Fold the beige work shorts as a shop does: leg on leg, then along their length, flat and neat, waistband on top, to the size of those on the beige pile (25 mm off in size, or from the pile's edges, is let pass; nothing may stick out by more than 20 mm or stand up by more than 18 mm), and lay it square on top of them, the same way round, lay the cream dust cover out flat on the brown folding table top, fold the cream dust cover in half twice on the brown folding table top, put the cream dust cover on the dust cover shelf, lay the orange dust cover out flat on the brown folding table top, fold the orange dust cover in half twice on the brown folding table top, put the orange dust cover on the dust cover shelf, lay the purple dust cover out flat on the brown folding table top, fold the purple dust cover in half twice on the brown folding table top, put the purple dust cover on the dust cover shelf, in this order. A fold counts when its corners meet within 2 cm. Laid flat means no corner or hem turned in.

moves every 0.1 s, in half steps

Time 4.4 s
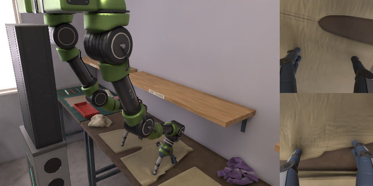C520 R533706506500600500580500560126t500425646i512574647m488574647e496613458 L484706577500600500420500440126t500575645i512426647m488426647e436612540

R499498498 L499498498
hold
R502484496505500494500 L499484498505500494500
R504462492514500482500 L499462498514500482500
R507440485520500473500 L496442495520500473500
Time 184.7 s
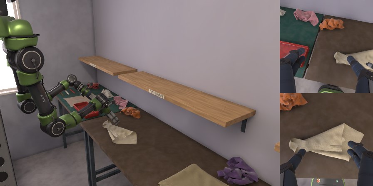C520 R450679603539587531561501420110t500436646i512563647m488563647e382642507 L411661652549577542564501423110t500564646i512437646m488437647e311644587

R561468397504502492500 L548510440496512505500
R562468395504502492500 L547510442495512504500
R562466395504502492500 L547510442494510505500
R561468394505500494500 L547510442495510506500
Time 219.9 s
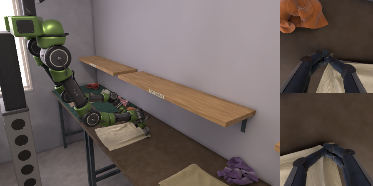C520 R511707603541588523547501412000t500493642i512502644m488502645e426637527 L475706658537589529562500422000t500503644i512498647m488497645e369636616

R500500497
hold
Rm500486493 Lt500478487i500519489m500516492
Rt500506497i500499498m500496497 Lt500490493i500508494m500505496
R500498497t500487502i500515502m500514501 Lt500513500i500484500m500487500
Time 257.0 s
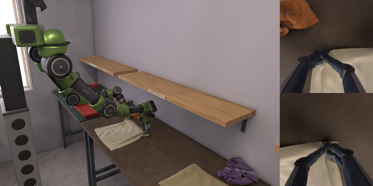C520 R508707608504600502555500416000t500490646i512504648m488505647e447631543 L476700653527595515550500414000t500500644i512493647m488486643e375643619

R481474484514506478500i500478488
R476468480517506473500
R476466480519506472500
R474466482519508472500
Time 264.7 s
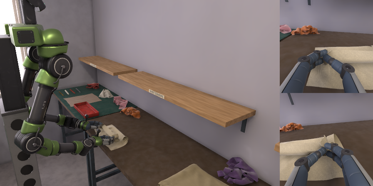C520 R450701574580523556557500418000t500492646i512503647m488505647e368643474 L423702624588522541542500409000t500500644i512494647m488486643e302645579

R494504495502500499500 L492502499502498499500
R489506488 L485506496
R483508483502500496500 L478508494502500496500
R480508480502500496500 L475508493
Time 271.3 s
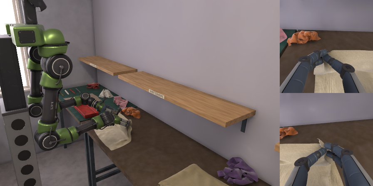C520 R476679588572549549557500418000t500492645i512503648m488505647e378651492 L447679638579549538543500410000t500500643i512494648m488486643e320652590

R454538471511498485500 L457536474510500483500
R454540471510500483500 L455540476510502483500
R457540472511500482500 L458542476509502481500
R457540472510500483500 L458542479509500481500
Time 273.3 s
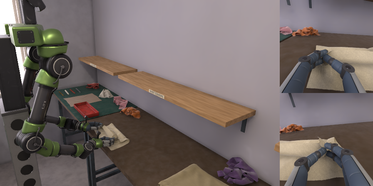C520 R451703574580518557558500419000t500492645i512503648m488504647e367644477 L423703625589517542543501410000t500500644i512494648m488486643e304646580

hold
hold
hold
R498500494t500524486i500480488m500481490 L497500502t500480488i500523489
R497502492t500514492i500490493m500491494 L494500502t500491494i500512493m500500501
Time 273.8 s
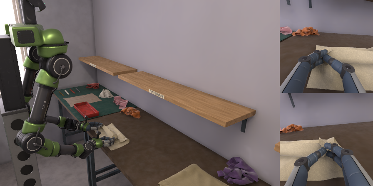C520 R451703574580518557558500418000t500492645i512503648m488504647e367644476 L423703625589517542543501410000t500500644i512494648m488486643e304646580

R496502491t500493498i500511498m500511499 L491500501t500514501i500490499m500490503
R495500489t500478500i500523499m500518500 L490498500498500501500t500524502i500482499m500484504
R484492485495502506500t500475502i500523500m500526501 L480490492496498508500t500531502i500475499m500485503
R472482478491504514500i500520501m500520501 L470480482492498516500t500523501
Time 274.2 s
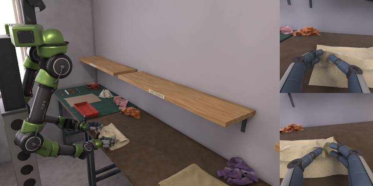C520 R450703572580518556557500418028t500475645i512521646m488520646e366643475 L421703625589518542543500410027t500521645i512480647m488474647e303646578

R461474474485506521500t500493500i500510500m500511500 L460474475488496521500t500511500i500490500m500496500
R455470468483506525500t500499500m500503500 L454470471486494525500
R455468468483506525500 L453468472487492527500
R459468471485506523500 L457468474487492527500
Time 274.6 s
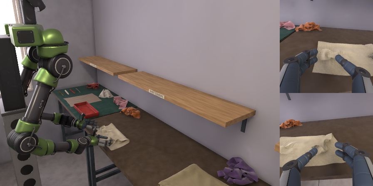C520 R443699568579533552555500417045t500468645i512530646m488531647e365637464 L414700620584532543545500411045t500532645i512470647m488470647e294640575

R474466482486506522500 L472468486488494524500
R491466491486506522500 L489468495486496522500
R509468499488506524500 L502470506486496522500
R517468503484506526500 L509468513484496526500
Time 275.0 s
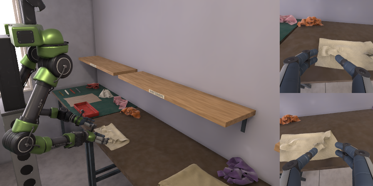C520 R440694565575546548553501415045t500469645i512530646m488530647e365634458 L411695619578546542548500412045t500532645i512470647m488470647e288637575

R521464502481506531500 L513462518482494530500
R526460501479506535500 L515456521479494535500
R529458499477508539500 L518452521477494539500
R530456498475508540500 L516452523475492540500
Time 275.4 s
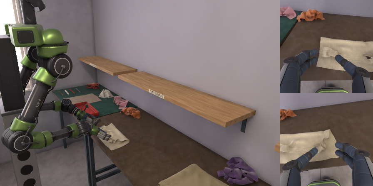C520 R443689566567562541551501414045t500469645i512530646m488530647e360635465 L413689621568563538549499413045t500532645i512470647m488470647e291639576

R532454499475508540500 L516452523476492542500
R532452499475508540500 L515452524476492542500
R532452499475508540500 L516452523478492541500
R526460498479508535500 L512460521480492534500
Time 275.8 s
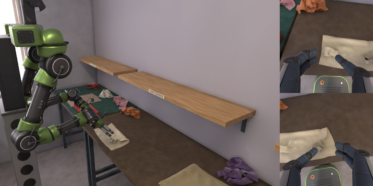C520 R448682566552580529548501412045t500469645i512530646m488530647e363642477 L416682624551580531553499415045t500532645i512470647m488470647e302646581

R516474498 L508474514
L503486508494498512500
R499494498496500505500
L499496498
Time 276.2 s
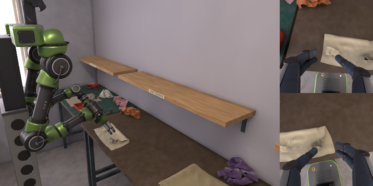C520 R450679566545586523545500411045t500469645i512530646m488530647e368646483 L417679626542586528555500416045t500532645i512470647m488470647e309649585

hold
R500500500
hold
hold
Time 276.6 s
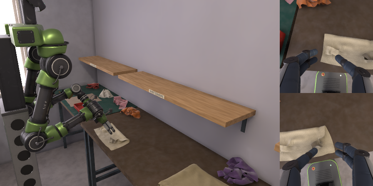C520 R450679566544587523546500411045t500469645i512530646m488530647e368646483 L417679626542586528555500416045t500532645i512470647m488470647e310649585

R500500500
R500502500 L500500500
hold
hold
R500500500
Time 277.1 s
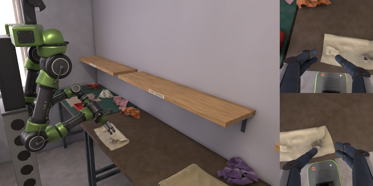C520 R450679566544587523546500411045t500469645i512530646m488530647e368646483 L417679626542586528554500416045t500532645i512470647m488470647e310649585

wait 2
R501516519503498510500t500505500i500495500m500495500 L516520488488498501500t500495500i500505500m500505500
R504534539508496521500 L535538477477498502500
R506550555512496531500t500505500m500495500 L550554466466498505500t500495500i500505500m500505500
R507558561513494535500t500505500i500496500m500495500 L557558463462498505500t500495500i500505500m500505500
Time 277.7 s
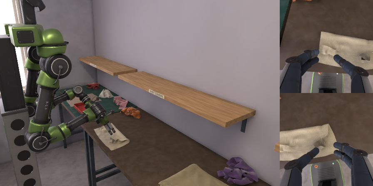C520 R450683570536589526547507412036t500473645i512526646m488526647e372648487 L421683623541589520555493417036t500527645i512474647m488474647e313650587

R507560564513494535500t500505500i500496500m500495500 L558560461462498505500t500495500i500505500m500505500
R504560564514494537500t500505500i500496500m500495500 L555560460461498504500t500495500i500505500m500505500
R505558561514494537500t500505500i500496500m500495500 L554560458461500504500t500495500i500505500m500505500
R505556558513494535500t500505500i500496500m500495500 L551558461464500504500t500495500i500505500m500505500
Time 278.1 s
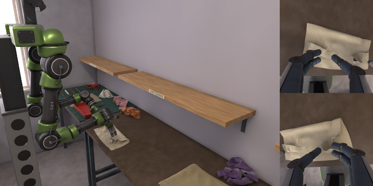C520 R451693581518593533546522414025t500479645i512522646m488520647e381652495 L430693617538593501557478421024t500521645i512480647m488480647e321652592

R504550544509496526500t500505500i500496500m500495500 L539552472474500502500t500495500i500505500m500505500
R500544527t500505500i500496500m500495500 L523546484t500495500i500505500m500505500
R497538512t500505500i500496500m500495500 L509542491t500495500i500505500m500505500
R494536505t500505500i500496500m500495500 L503538493497500500500t500495500i500506500m500505500
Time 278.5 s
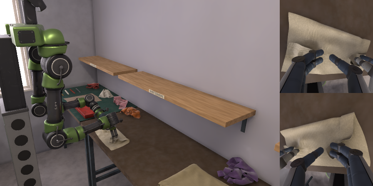C520 R451701586506593537545530416014t500485645i512517646m488515647e386653499 L435701613537592491557470424013t500515645i512485647m488485647e326653594

R496530501t500505500i500496500m500495500 L499532496t500495500i500506500m500505500
R498528501t500505500i500496500m500495500 L500528497t500495500i500506500m500505500
R500524500t500505500i500496500m500495500 L500524500t500495500i500506500m500505500
R502522499t500505500i500496500m500495500 L500520500t500495500i500506500m500505500
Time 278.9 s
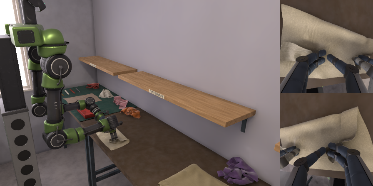C520 R451705587506593537545531416003t500491645i512513646m488509647e387653499 L435706612537592490557469424000t500509645i512492647m488491647e326653595

R505516489t500505500i500496500m500495500 L497514500t500495500i500506500m500505500
R510508480t500505500i500496500m500495500 Lt500495500i500506499m500505500
R514504472t500505500i500496500m500495500 Lt500495500i500505499m500503501
R518502470i500495500 Lt500497499i500502499m500501501
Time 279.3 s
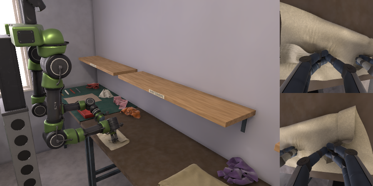C520 R452707585506593537545531416000t500495646i512508646m488503646e386653500 L435707613537592490557469424000t500506647i512497647m488497646e327653595

R519502469i500495500 Lt500492496i500507497m500503499
R519502469i500495500m500498500 Lt500483491i500514493m500510495
R520502466i500495500 Lt500476486i500520490m500516492
R520502466t500507497i500498499m500497499 Lt500476485i500520489m500517491
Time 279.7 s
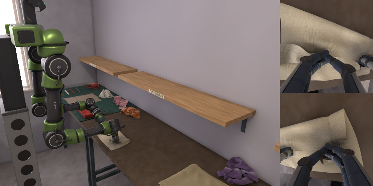C520 R455707580506593537545531416000t500495647i512504647m488501647e386653500 L435708613537592490557469424000t500503645i512499647m488499645e327653595

R520502466t500516492i500491495m500490495
R520502466t500524486i500485491m500484491
R519500469t500527483i500482490m500481489 Lm500515492
R518500470t500525484
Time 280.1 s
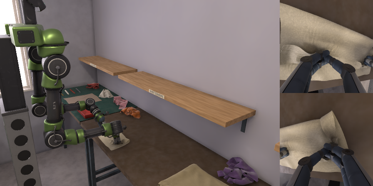C520 R458708575506593537545531416000t500498645i512502645m488500646e385653501 L435708613537592490557469424000t500502644i512500646m488500645e327653595

R518500470i500484491m500482490
R518500470t500523485
R518500470
R516500471
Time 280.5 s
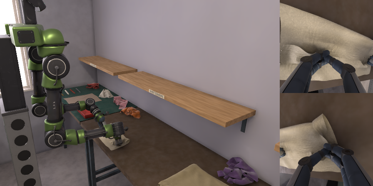C520 R461708570506593537545531416000t500499645i512501645m488500646e386653503 L435708612537592490557469424000t500502644i512500646m488500645e327653595

R516502471
R516502471
R516502471
R515500469
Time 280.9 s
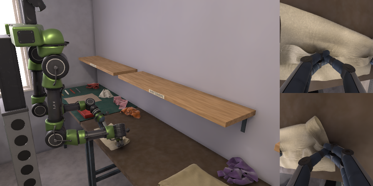C520 R464708566506593537545531416000t500499645i512501645m488499646e386653504 L435708613537592490557469424000t500502644i512500646m488500645e327653595

R516500471
R516498471 L499498498
R514482478 L499482498
R508460484 L496464501
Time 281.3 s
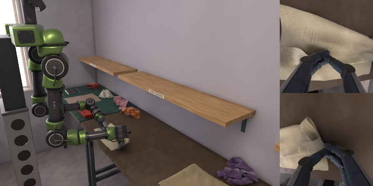C520 R466708562506593537545531416000t500499645i512502645m488499645e387653505 L435707612537592490557469424000t500502644i512500646m488499645e326653595

R494436492 L479440512
R478422494 L459424525
R465414496 L443414534
R460410497 L437410539
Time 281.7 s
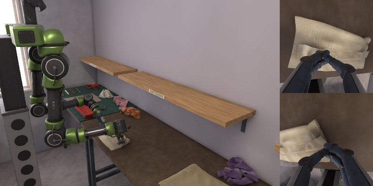C520 R464697561507593537545530416000t500499645i512502645m488499645e385653504 L430697615537592490557469424000t500502644i512500646m488499645e324653593

R459410498t500496501i500503501m500505501 L432410539t500504501i500496500m500497501
R462414498 L437414539
R470438497 L451436528i500497500
R483464497t500501499i500499500m500501500 Lt500488494i500509496m500509496
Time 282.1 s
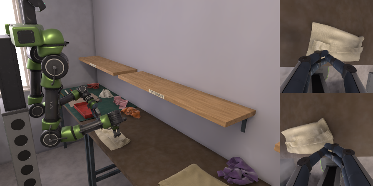C520 R459684560507593537545530416000t500496645i512504646m488502646e381652503 L421684621537592490557469424000t500505645i512497646m488497646e322652589

Rt500505497i500495498m500497498 Lt500483491i500513494m500513494
Rt500507496i500494498m500496498 Lt500485492i500511494m500511495
R497498500t500509495i500493497m500494497 Lt500491496i500507497m500506497
Rt500510494i500491496m500493496 Lt500493496i500506497
Rt500510494m500492496 Lt500492496
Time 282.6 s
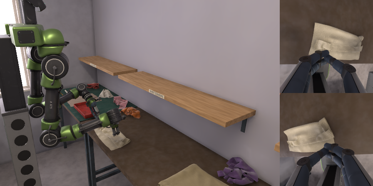C520 R458682560506593537545530416000t500498644i512502646m488501645e381652503 L419682622537592490557469424000t500503644i512498646m488498646e322652588

Rt500512494i500490495m500491496 Lt500492496i500506497
Rt500514492i500488494m500490495 Lt500491495i500507496m500507496
Lm500507496
Rt500512494i500490496m500491496 Lt500490495i500508496m500508497
Lt500486492i500511494m500511495
Rt500511494m500492496
Rt500507497i500495497m500496498 Lt500488494i500509496m500509496
Rt500506497i500496497 Lt500487493i500510495m500510495
Lt500488493
Rt500509495i500493497m500494497 Lt500489495i500509496m500509496
Rt500511494i500490496m500492496 Lt500489494
Rt500512494m500491496
Rt500510494i500491496m500492496 Lt500492496i500507497m500506497
Rt500508496i500493497m500494497 Lm500507497
Ri500494497
Rt500509495i500493496 Lt500493496i500506497m500506497
Rt500508496i500493497
Rt500509495 Lt500492496
Rt500510495i500492497m500493497 Lt500489495i500509496m500508496
Rt500509495 Lt500489494m500509495
Rt500508496i500493497m500494497 Lt500490495i500508496m500508496
Rt500507497i500494497m500495498 Lt500493496i500506497m500506497
Lt500492496i500507497m500507497
Rt500506497i500495498m500496498 Lt500491496
Rt500505498i500497499m500497499 Lt500490495i500508496
Lt500492496i500507497m500506497
Rt500504498m500498499 Lt500494497i500505497m500505498
Rt500501499i500499499m500500499
Li500506497
R500500500t500503498i500497498m500498499 L500500500t500492496i500507497m500507497
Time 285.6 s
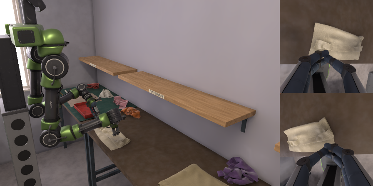C520 R458682560506593537545530416000t500497644i512503646m488502645e380652503 L419682622537592490557469424000t500502644i512498646m488498646e322652588

R509506506492498503500t500498500i500503500m500503501 L506506508500500510500t500498498i500501498m500501498
R523516515480498507500t500485502i500515501m500515502 L513516518501502522500t500514501i500486501m500486501
R534524523469496512500t500475501i500524501m500525501 L518522529502502533500t500525502i500476501m500476501
R540528528465498516500i500520501m500521501 L523526535501502539500t500523502i500479501m500478501
